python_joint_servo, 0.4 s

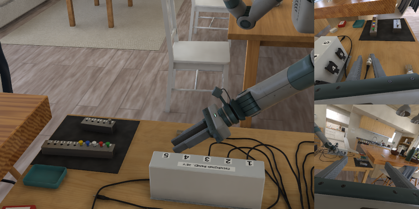R joints 31 27 -3 123 -88 69 -30, 566 -103 377, 32 95 -7, 94 -31 14, 128. L joints 58 95 -103 110 -23 -31 -60, 516 674 60, 82 23 -53, 27 -96 0, 30. Torso joints 742. Camera 371 1614 761, 18 -85 -50, -98 -19 -3
right.servo_j([0.545, 0.476, -0.049, 2.155, -1.529, 1.199, -0.525])
right.gripper.move(0.128)
left.servo_j([1.015, 1.650, -1.791, 1.912, -0.402, -0.534, -1.048])
left.gripper.move(0.030)
torso.move(0.742)

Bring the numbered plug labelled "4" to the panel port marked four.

right.servo_j([0.545, 0.477, -0.048, 2.156, -1.528, 1.199, -0.525])
left.servo_j([1.025, 1.652, -1.804, 1.841, -0.559, -0.378, -0.949])
